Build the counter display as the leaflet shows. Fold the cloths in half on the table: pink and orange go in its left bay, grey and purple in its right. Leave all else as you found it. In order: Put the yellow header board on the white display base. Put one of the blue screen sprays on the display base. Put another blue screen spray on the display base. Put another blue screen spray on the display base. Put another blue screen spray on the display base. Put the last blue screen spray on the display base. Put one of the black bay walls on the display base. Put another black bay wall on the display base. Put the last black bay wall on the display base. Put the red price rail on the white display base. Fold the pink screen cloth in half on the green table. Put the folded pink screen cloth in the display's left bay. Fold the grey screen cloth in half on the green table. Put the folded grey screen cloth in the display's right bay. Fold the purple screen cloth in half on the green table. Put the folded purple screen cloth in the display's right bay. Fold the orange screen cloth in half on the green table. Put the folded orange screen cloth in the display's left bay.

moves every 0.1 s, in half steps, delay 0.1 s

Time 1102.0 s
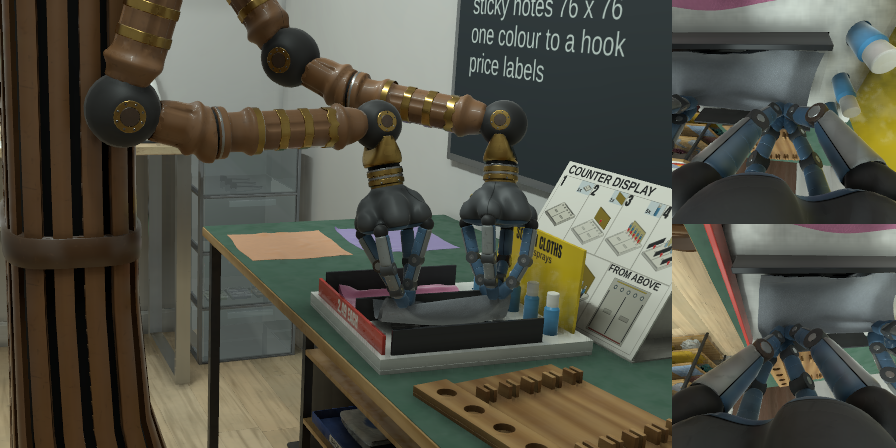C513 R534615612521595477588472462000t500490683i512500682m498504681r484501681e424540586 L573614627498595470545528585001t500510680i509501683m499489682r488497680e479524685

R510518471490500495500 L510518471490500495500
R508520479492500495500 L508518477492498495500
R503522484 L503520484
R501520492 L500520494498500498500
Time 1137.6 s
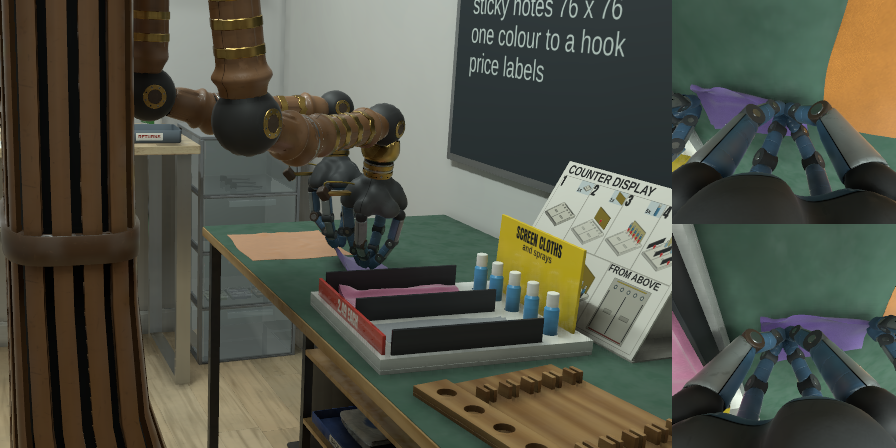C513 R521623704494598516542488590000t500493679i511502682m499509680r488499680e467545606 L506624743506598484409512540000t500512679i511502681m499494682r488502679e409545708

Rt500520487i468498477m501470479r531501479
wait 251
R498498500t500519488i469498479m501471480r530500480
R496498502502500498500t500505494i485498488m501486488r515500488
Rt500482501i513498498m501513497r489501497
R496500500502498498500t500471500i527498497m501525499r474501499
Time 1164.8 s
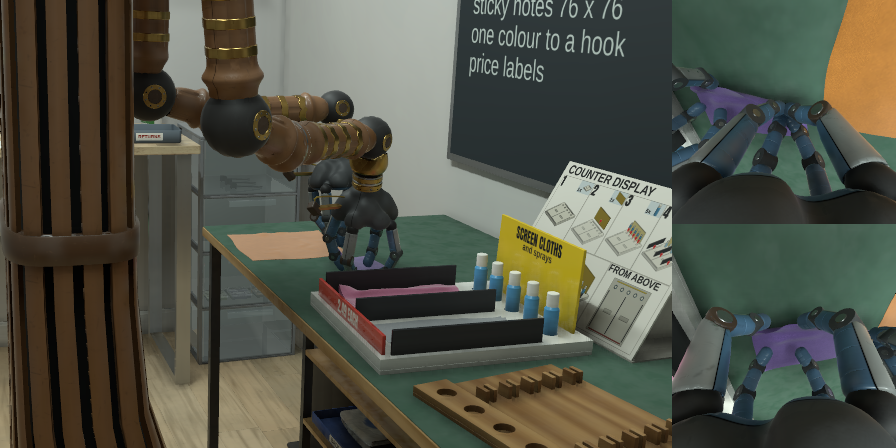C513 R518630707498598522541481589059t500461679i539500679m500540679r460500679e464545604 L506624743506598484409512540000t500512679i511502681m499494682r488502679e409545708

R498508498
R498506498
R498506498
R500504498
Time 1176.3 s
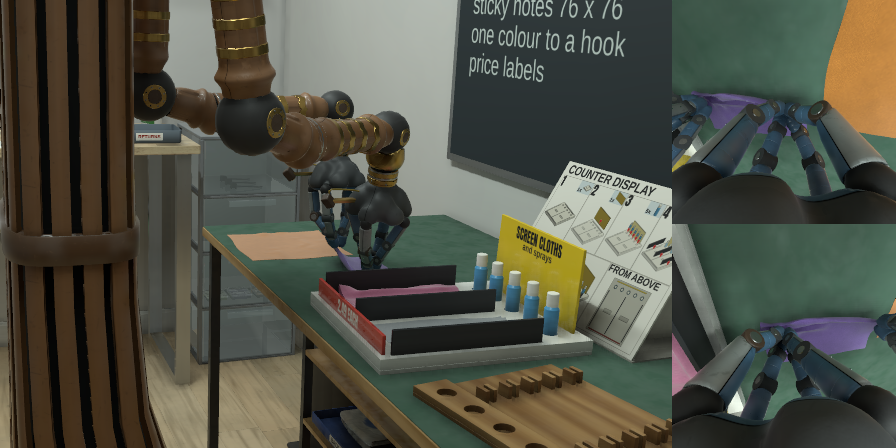C513 R523626704494598518542486590004t500489681i508501683m500513685r493501682e469544606 L506624743506598484409512540000t500512679i511502681m499494682r488502679e409545708

R494486498t500505497i495499497m500491494r504499498
R498494498t500506497i496499495m500491493r503499496
Rt500508496i494499494m499489492r504499495
Rt500513493i486499489m499481488r513499489
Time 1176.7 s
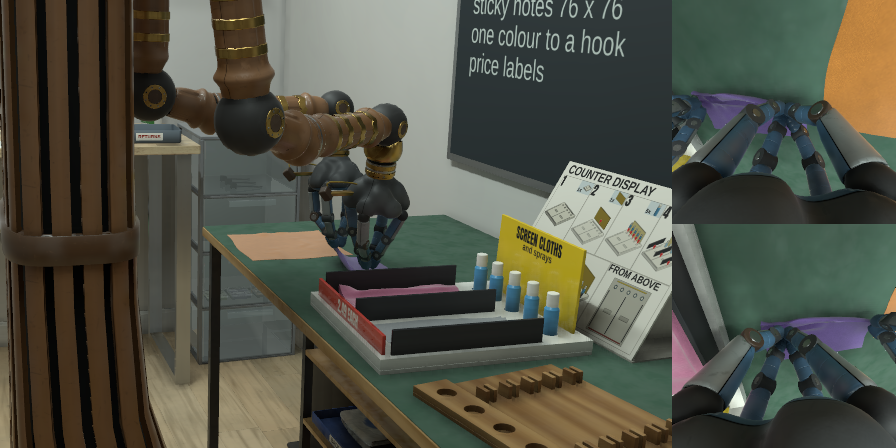C513 R522623704494598516542488590006t500489682i509501682m501514683r492501683e468544606 L506624743506598484409512540000t500512679i511502681m499494682r488502679e409545708

Rt500515492i481499488m500477487r518499488
Rt500517490i478499486m500474484r522498486
Rt500518489i477499485m500473483r523498485
Rt500517490m500473484
Rt500518489i476498484m500471482r524498484
Ri475498484
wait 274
R500498500 L500500498
R502498502t500512492i483498488m500479486r517498488
R502500504502500500500t500492497i505498496m500504496r491498499 L500500498
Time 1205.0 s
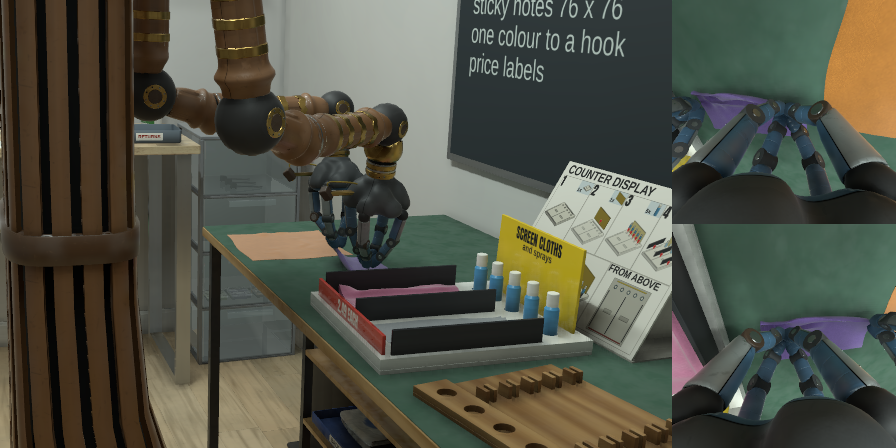C513 R522623704494598516542488590002t500491680i509502680m500513682r492502680e469544606 L506624743506598484409512540000t500512679i511502681m499494682r488502679e409545708

R500500504t500476499i524499500m500522499r475498499 L500500498
R500500502t500473500i528499501m500526499r470499500 L500500498
R500502502502500500500t500479500i526500501m500522500 L500500498
R500502504t500490500i514500500r487500500 L500500498
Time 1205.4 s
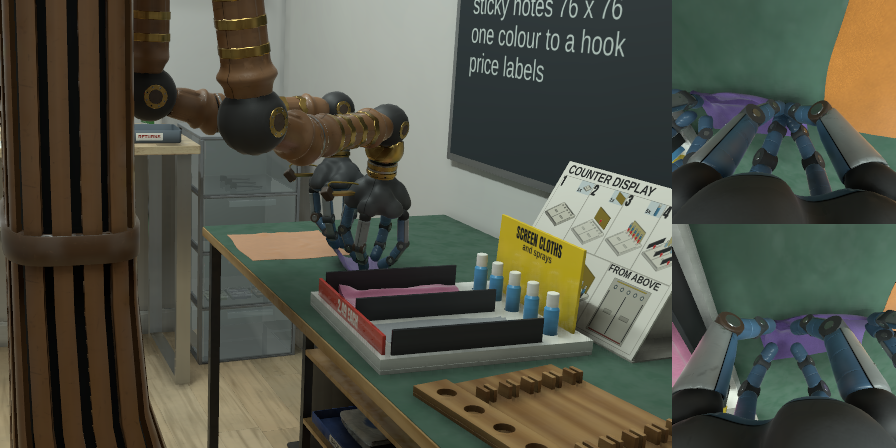C513 R523624705494598517542487590046t500466679i530500679m500532679r469500679e470544607 L507624743506598484409512540000t500512679i511502681m499494682r488502679e409545708

R500502504 L500500500
R502502504502500500500 L500502500
R502504502
R502506502 L500500498
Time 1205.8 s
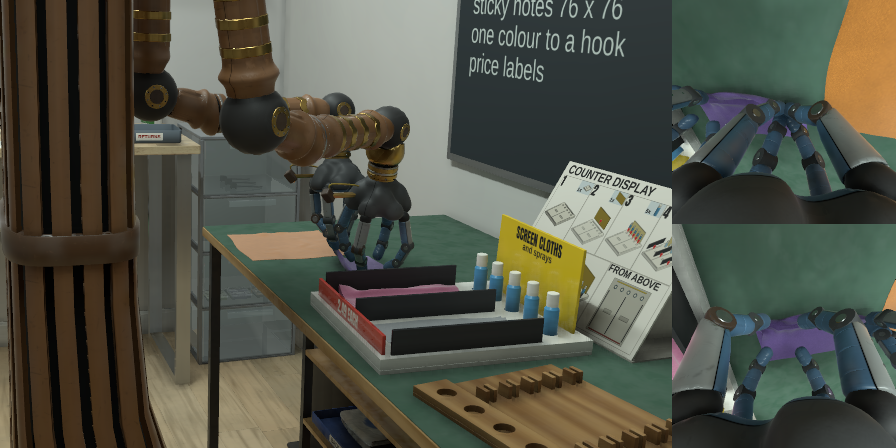C513 R523625707493598518542486590059t500460679i539500679m500539679r461500679e470544607 L507625743506598484409512540000t500512679i511502681m499494682r488502679e409545709

R500506504502500500500
R500506504 L500500498
R500508502 L500500498
R502510502 L500500498
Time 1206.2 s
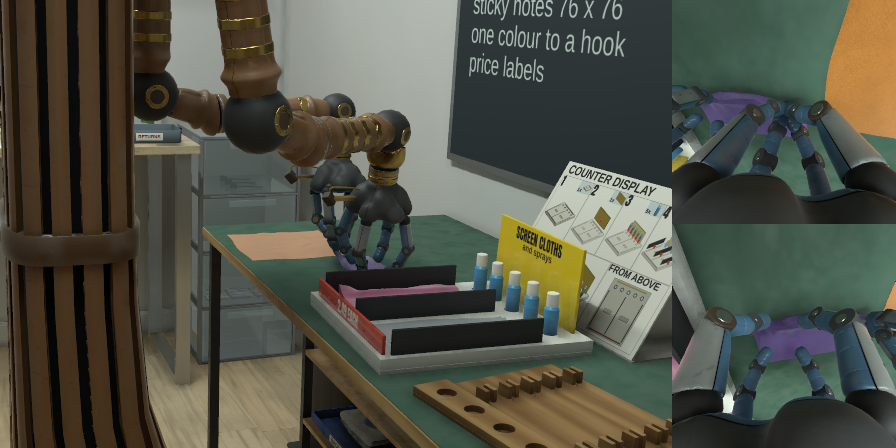C513 R523627708493598519542486590059t500460679i540500679m500539679r460500679e471544608 L507625743506598484409512540000t500512679i511502681m499494682r488502679e410545709

R502510502502500500500 L500500498
R498510502
R498510502
R498510500
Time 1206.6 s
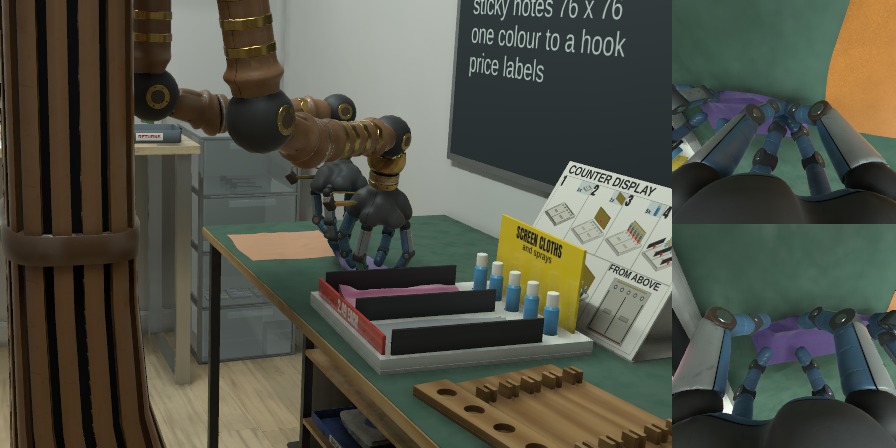C513 R524629709493598519542485590059t500460679i540500679m500539679r460500679e472544609 L507625743506598484409512540000t500512679i511502681m499494682r488502679e410545709

R498510498
R498508498
R498506498
R498504498
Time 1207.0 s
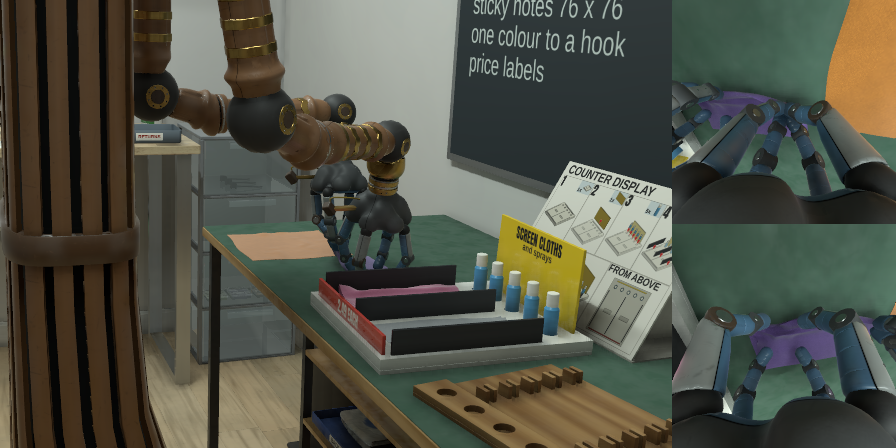C513 R524632709493598520542485590059t500460679i540500679m500539679r460500679e473544609 L507625743506598484409512540000t500512679i511502681m499494682r488502679e410545709

R500504500
R500502500
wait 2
R502502498t500505500i495500500m500495500r505500500
R504502496
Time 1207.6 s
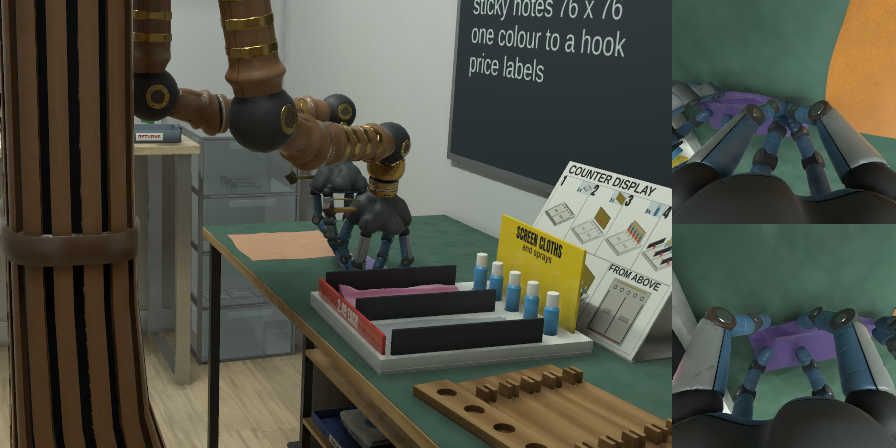C513 R524632709493598519542485590059t500460679i540500679m500539679r460500679e473543609 L507625743506598484409512540000t500512679i511502681m499494682r488502679e410545709

R506502496t500505500i494500500m500495500
R504500496t500504500i494500500m500495500r505500500
R504500496t500504500i494500500m500495500r504500500
R506500494t500504500i494500500m500495500r504500500
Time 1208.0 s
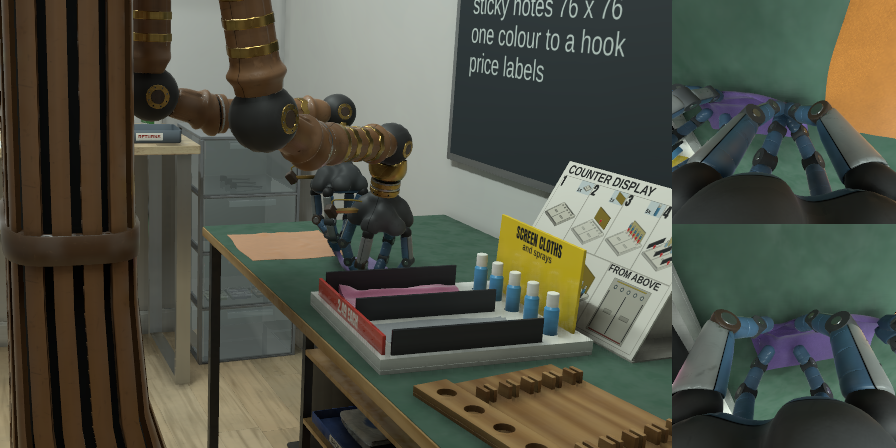C513 R525633709493598519542485590047t500467679i533500679m500534679r466500679e474543609 L507625743506598484409512540000t500512679i511502681m499494682r488502679e410545709

R506500494t500504500i494500499m500495500r505500500
R504500496t500504500i494500499m500495500
R504502496t500504501i494499500m500495500r504500501
R506502496t500504500i495500500m500494500r505500500
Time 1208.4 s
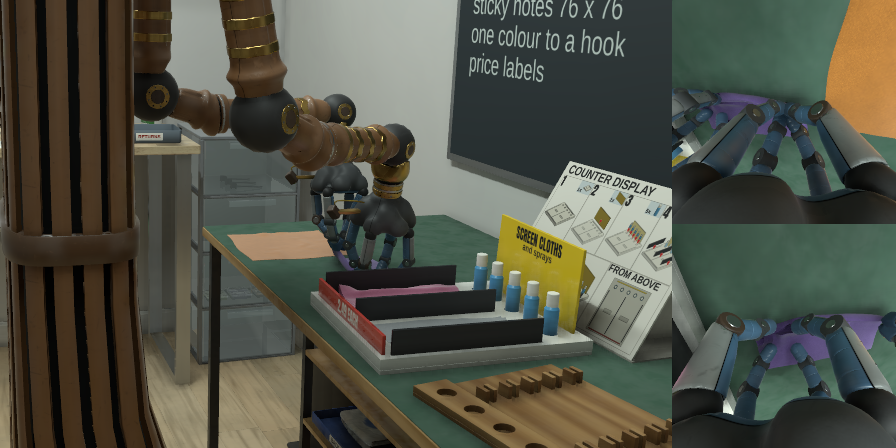C513 R526633708493598520542485590036t500472678i526500679m500528679r471500679e474543609 L507625743506598484409512540000t500512679i511502681m499494682r488502679e410545709

R506500494t500504500i495500500m500494500r505500500
R504502494t500505500i494500500m500494500r505500500
R504502496i495500500m500494500r505500500
R504502496t500504500i494500499m500494499r505500500
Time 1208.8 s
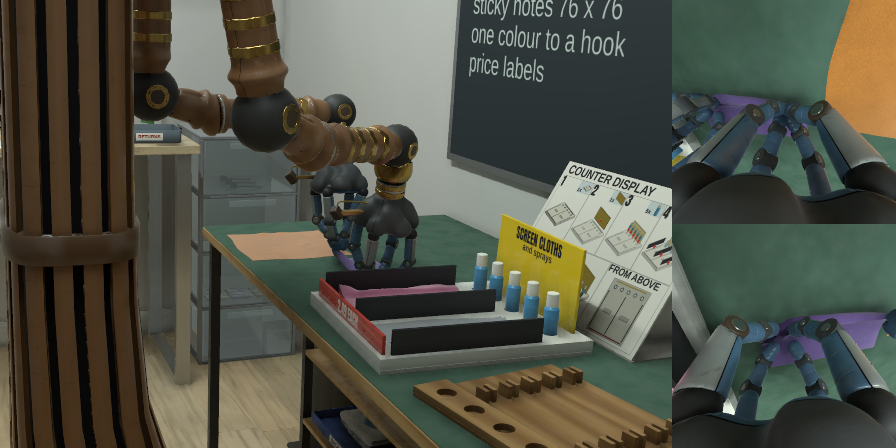C513 R527633707493598520542485590023t500478678i521500679m500521679r477500679e474543609 L507625743506598484409512540000t500512679i511502681m499495682r488502679e410545709

R504502496t500504500i494500499m500494499r505500500
R504500494t500504500i494499499m500494499r505500500
R504500494t500504500i495499500m500495500r505500500
R504502496t500505500i495499500m500495500r505500500
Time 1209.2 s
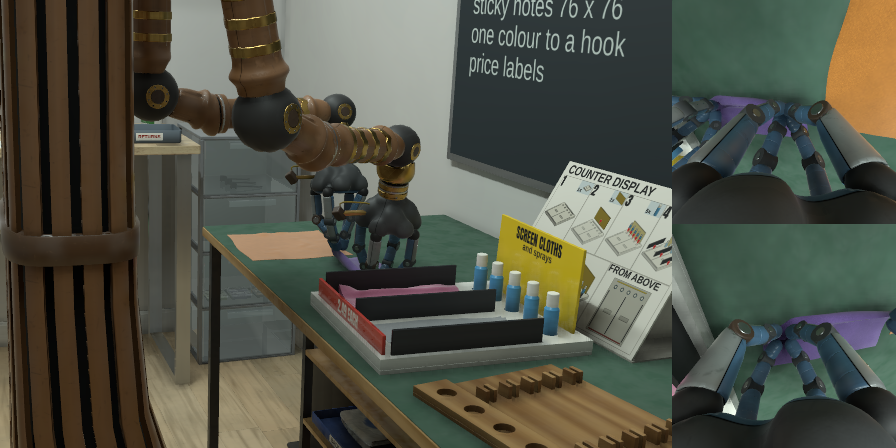C513 R529633707493598520542485590012t500483679i515501679m500515679r483500679e475543609 L507625743506598484409512540000t500512679i511502681m499495682r488502679e410545709

Rt500505500i494500499m500495500r505500500
Rt500505500i492500499m500494500r506499500
Rt500506499i497500498m500492500r507499499
Rt500502499m500490500r503499499
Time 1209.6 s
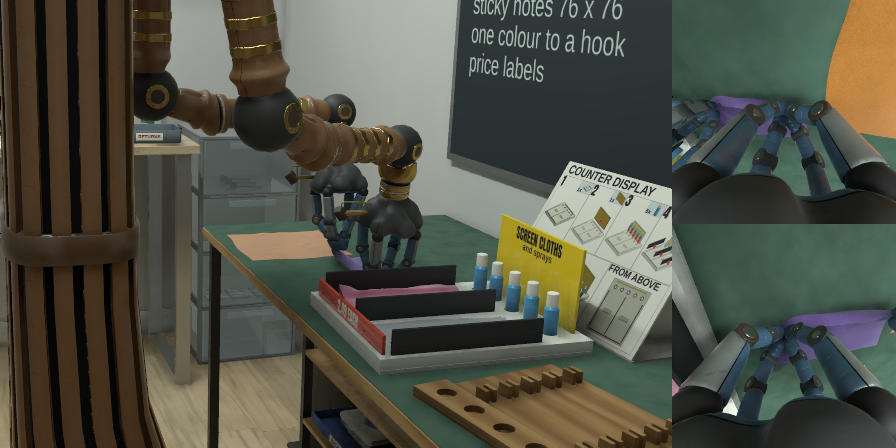C513 R529633707493598520542485590006t500486680i513500681m500512681r487501680e475543609 L507625743506598484409513540000t500512679i511502681m499495682r488502679e410545709

Rt500506497i489500495m501487496r509499496
Rt500514492i479500489m500480486r520499488
Rt500521487i469500481m500471477r530499480
Rt500523485i468502477m500468473r533499476
